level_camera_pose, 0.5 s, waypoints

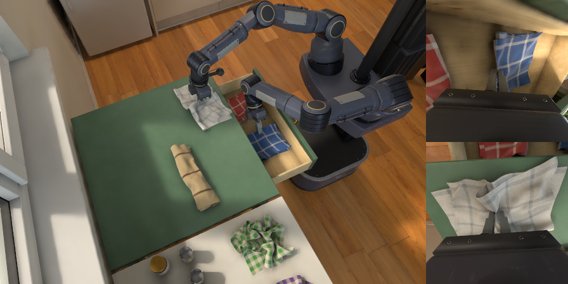R -83 1049 769, -3 100 -2, 45 0 -89, 10. L 172 1169 688, 20 87 -45, 36 -50 -79, 3. Base. Camera 1867, -3 88 48, 100 3 0
R479762442497600498545500411010 L543792422520587455536450421003 B500500500

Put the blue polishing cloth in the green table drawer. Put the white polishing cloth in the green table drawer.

R479762442497600498545500411005 L539792433519588456536452420000
